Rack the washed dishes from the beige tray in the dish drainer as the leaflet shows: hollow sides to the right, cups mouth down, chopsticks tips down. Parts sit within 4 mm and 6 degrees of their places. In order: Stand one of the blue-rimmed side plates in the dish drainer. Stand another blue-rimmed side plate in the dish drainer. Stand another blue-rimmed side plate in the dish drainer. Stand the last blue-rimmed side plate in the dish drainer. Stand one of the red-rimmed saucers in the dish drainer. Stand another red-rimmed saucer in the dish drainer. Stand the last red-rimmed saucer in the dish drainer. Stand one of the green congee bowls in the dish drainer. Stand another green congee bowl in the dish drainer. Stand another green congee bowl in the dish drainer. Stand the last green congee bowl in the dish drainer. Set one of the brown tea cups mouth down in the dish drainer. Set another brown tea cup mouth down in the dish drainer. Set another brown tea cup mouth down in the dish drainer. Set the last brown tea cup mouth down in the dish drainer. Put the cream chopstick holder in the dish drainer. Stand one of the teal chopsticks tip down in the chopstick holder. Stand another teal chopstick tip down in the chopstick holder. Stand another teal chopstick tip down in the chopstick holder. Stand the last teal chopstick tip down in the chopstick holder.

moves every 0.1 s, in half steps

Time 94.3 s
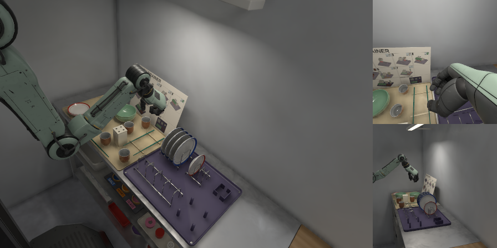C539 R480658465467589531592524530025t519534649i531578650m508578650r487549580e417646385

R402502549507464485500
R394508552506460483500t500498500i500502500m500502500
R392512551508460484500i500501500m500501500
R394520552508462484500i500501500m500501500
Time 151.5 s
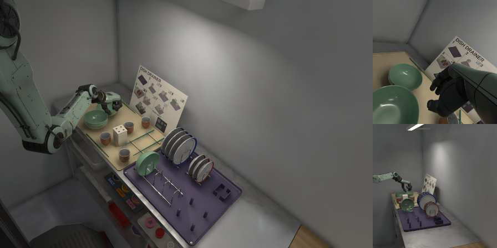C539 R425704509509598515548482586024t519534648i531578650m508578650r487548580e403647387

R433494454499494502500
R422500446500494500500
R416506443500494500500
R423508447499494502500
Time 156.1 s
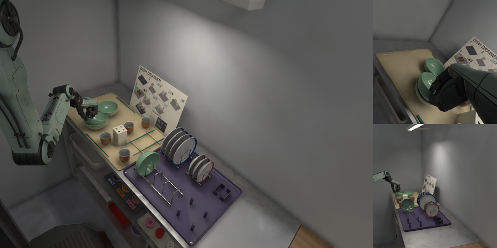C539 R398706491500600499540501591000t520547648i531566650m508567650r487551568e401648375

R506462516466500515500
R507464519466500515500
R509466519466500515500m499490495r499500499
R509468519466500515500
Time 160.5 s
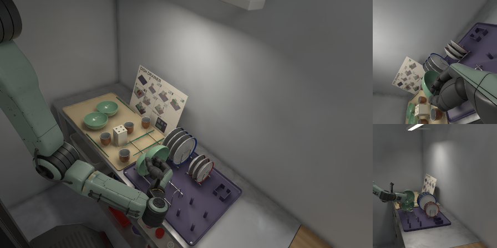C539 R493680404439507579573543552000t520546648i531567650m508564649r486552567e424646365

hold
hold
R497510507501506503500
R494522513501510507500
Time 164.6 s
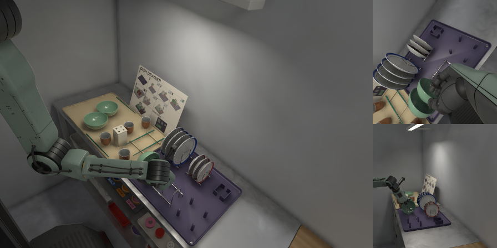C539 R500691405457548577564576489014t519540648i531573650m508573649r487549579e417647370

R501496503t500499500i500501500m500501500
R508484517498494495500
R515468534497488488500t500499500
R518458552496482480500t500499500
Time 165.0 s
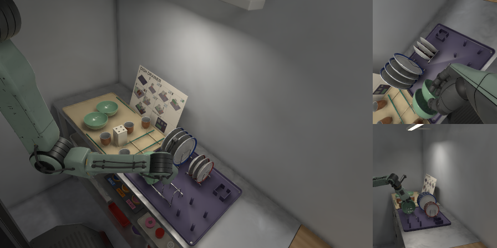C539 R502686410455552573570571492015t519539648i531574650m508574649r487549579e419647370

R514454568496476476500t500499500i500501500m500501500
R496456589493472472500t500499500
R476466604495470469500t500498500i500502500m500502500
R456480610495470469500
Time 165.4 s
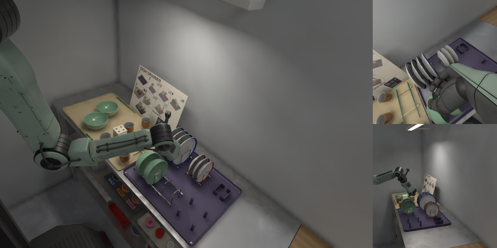C539 R500678430453566559584554506019t519537648i531575650m508575649r487549579e419647374

R441492607496472471500
R430504604497474474500
R424512597497476474500t500499500i500501500m500501500
R418518590496478476500
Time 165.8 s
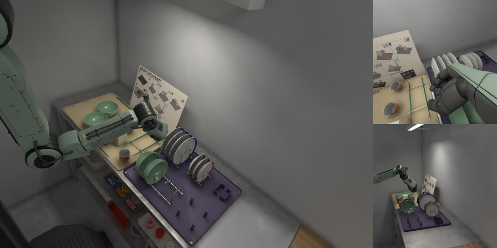C539 R484680452457578546590537522021t519536648i531576650m508576649r487549579e410648375

R417522585497478479500i500501500m500501500
R417524578499480479500
R417526574499480479500t500499500i500501500m500501500
R413530568498480481500
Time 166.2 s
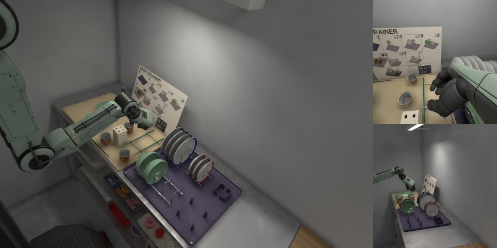C539 R466686470464586537591522536022t519535648i531577650m508577649r487549579e403648372

R412532565498482481500
R410532562498480481500
R409532559498480481500
R408534556496480480500
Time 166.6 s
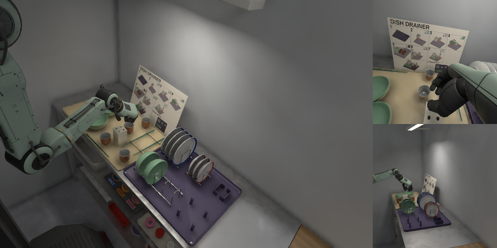C539 R446693483473592529587510549023t519535648i531577650m508577649r487549579e401648370

R405536553496480480500
R402536549496478480500
R399536541497476479500
R397534536497476479500
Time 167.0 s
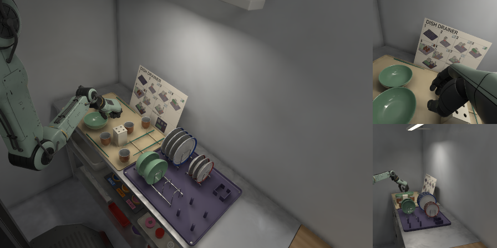C539 R424701493485596522578498563023t519535648i531577650m508577649r487549579e402648372

R393534525496474476500
R389532515495472473500
R400528497495472473500
R415520483494474475500
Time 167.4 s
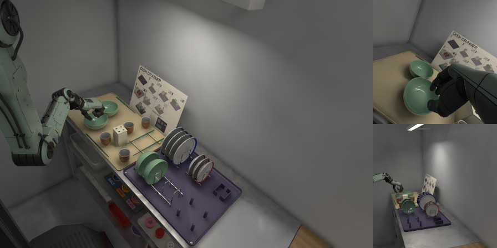C539 R402707494502599517561486578023t519535648i531577650m508577649r487549579e402648374

R438512478495478482500
R459506479497484488500
R482504487496492494500
R495502496
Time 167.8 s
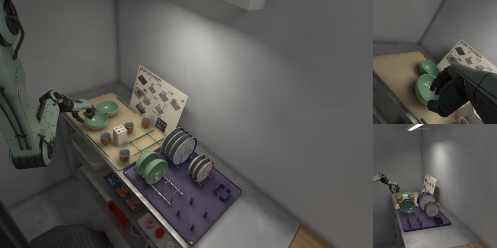C539 R395708491510598515552482584023t519535648i531577650m508577649r487549579e402648373

hold
hold
R500516500
R501534498
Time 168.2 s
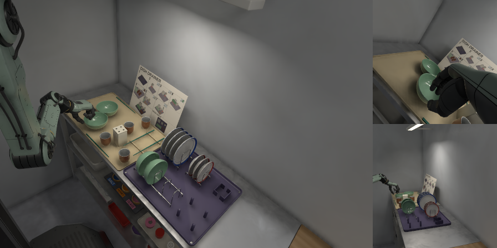C539 R395711491509599514552483584023t519535648i531577650m508577649r487549579e402648373

R501540498
R500538500
R501528503
R503516504
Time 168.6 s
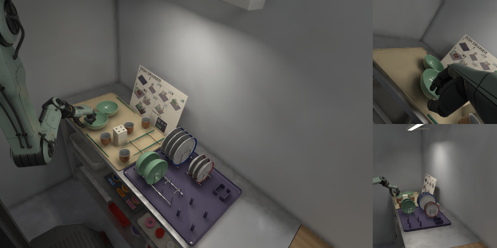C539 R395718491509599514552483584023t519535648i531577650m508577649r487549579e401648374

R502506501
hold
R500500500
Rt501503500i500498500m500498500
Rt501505500i500496500m500496500
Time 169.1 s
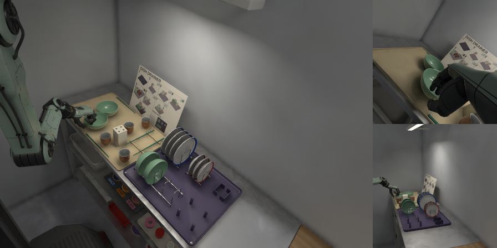C539 R395719491509599514552483584021t519536648i531576650m508577649r487549579e401648375

hold
Rt500504500i500496500m500496500
Rt500503500i500496500m500496500
Rt500503500i500496500m500496500
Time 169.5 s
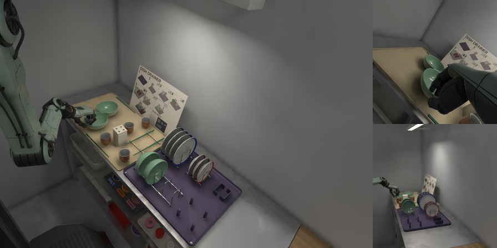C539 R395719491509599514552483584011t520541648i531571650m508571649r487549579e401648375

Rt500503500i500496500m500496500
Rt500503500i500496500m500496500
Rt500503500i500496500m500496500
Rt500504500i499500500m500496500
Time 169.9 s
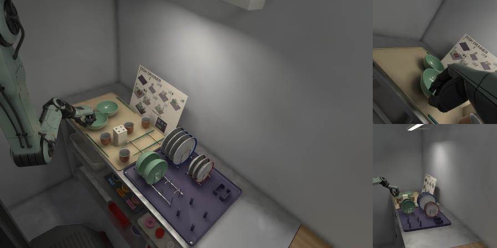C539 R395719491509599514552483584003t520545648i531567650m508567650r487549579e401648375

Rm500495500
Rt499500500i500499500m499500500
Rt500506498i500495499m500497498r500500499
Rt501513496i499492498m499495497r500500496
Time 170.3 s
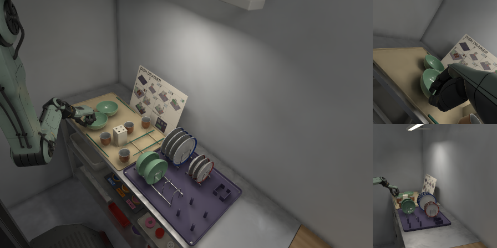C539 R395719491509599514552483584001t520546648i531566650m508566650r487549579e401648375

Rt502517494i498491497m500492496
Rt501513495i498494498m499494497r500500496
Rt501511496i499494498r500500497
Rr500500497
Rr500500497
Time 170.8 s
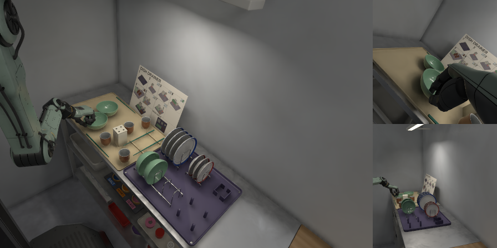C539 R395719491509599514552483584000t520547648i531566650m508565649r487549573e401648375

Rr500501497
hold
R500494500r500501497
R500484500497500501500
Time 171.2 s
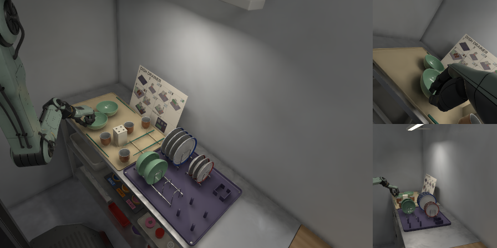C539 R395718491509599514552483584000t520547648i531565650m508565649r487550570e401648374

R502474501491500505500
R503468504487500509500r499502499
R505464509482500511500t501512496
R506460511475500515500t502513495i499493497m500493497
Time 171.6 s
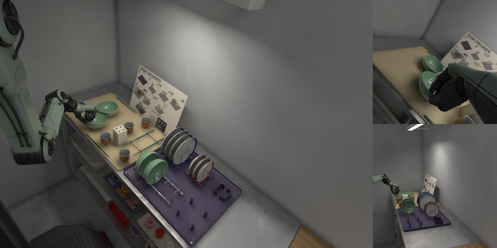C539 R396712491503600505553494585000t520547648i531566650m508565649r486551568e401648377

R508460512472500518500t502515495i498492497m500492497
R508464515469500519500m500491496
R509468518469500519500
R511468518470500517500i498491497
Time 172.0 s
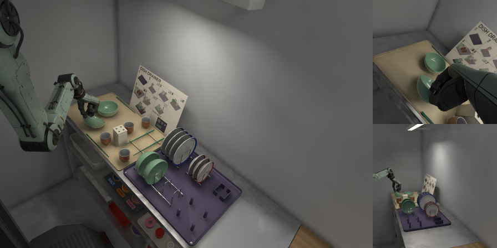C539 R397704494489598483551521583000t520548648i530566650m509566650r486552568e400646391

R512468517470500517500
R510468516469500519500
R507468514469500519500
R506468511470500517500
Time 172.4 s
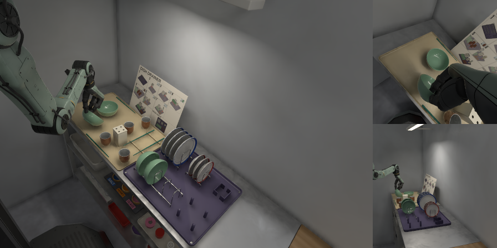C539 R398697496475589461546547575000t520548648i530566650m509566650r486552568e402641408

R514468504476502518500
R527466495484508521500
R541466484495514520500
R551470475509518518500
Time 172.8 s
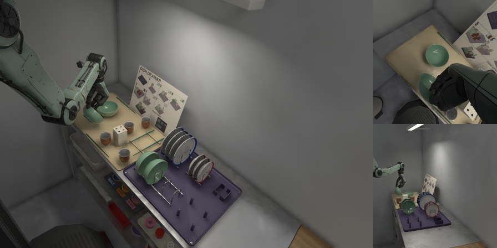C539 R403689495460578452542562566000t520548648i530566650m509566650r486552568e407638415

R557472467518520517500
R564468461523524517500
R568464459523526517500
R569462457522526519500
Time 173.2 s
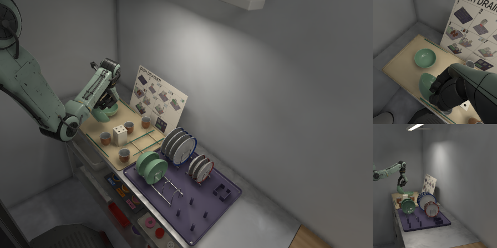C539 R416682488443578474547556568000t520548648i530566650m509565650r486552568e412644400

R571458456522524519500
R570454453521524516500
R570452449521526516500
R572450445522526519500
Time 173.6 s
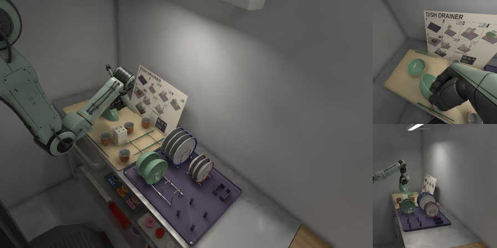C539 R431672478430572501553551568000t520548648i530566650m509565650r486552568e413646387

R571450443522524519500
R571450443521522516500
R570452440521522516500
R569452437520522518500
